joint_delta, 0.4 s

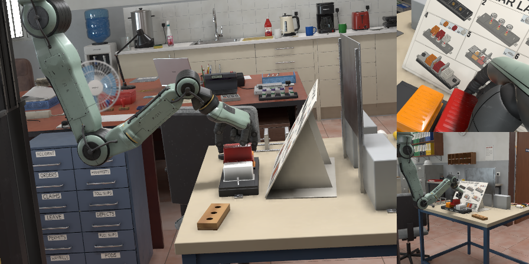R joints 8 10 117 19 -90 5, 603 28 104, 1 31 -95, 100 -2 0, 53, tips 19 7 149, 19 104 150, 8 54 76, -13 51 67. Torso joints 673. Base. Camera 656 -1916 557, -8 98 -20, 99 7 -9

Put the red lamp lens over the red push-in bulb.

R502490489502523492485t501518499i501482499m500499501r500500500 B500500500
